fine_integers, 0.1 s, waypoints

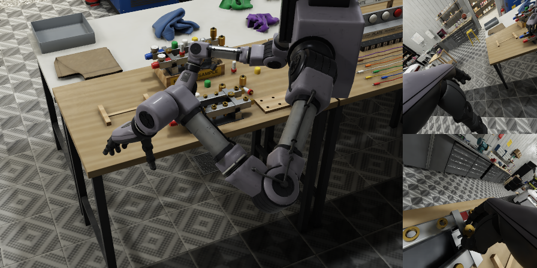R 446 -374 93, -1 -1 -100, 42 91 -1, 29, tips 15 25 124, 22 69 125, 5 69 125, -11 40 66, -27 37 59. L 480 400 458, 0 0 -100, -82 57 0, 96, tips 15 12 123, 26 -105 124, 5 -106 125, -16 -106 122, -40 -102 103. Base. Camera 202 1416 1335, 8 -79 -61, -99 -10 -1
44591,-37420,9316,-6762,-30649,203,2859,1502,2513,12424,2241,6857,12524,500,6886,12543,-1132,4026,6596,-2699,3729,5898,48010,39986,45794,14504,-27838,16,9600,1504,1201,12308,2592,-10544,12443,500,-10620,12530,-1612,-10634,12168,-3972,-10203,10318,0,0,0

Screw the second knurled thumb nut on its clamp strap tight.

44689,-37304,9455,-2834,-31267,77,2421,1500,2767,12424,2256,6522,12525,500,6664,12522,-1134,4025,6605,-2734,3751,5867,48009,39986,45806,14502,-27836,31,9600,1500,1195,12310,2592,-10540,12445,500,-10616,12531,-1612,-10633,12168,-3972,-10201,10319,-4,-6,-1
